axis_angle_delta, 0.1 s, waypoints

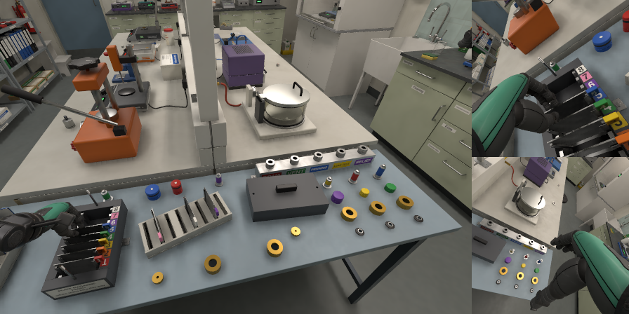R 428 -415 548, 0 0 -100, 100 0 0, 96, tips 15 -12 123, 21 106 124, 4 106 125, -13 107 122, -28 104 102. L 436 427 89, 8 -3 -100, -97 -22 -7, 6, tips 14 -36 124, 24 -58 126, 6 -58 125, -10 -42 57, -22 -41 51. Base. Head -2 41. Camera 85 -3 648, 75 -3 -66, -4 -100 0

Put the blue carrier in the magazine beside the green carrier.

right position: 0.0 0.0 0.0
left position: 0.0 0.0 0.0; gripper: 0.7; thumb: 0.0 0.0 0.0; index: 0.0 0.0 0.0; middle: 0.0 0.0 0.0; ring: 0.0 0.0 0.2; little: 0.0 0.0 0.2
base: 0.0 0.0 0.0
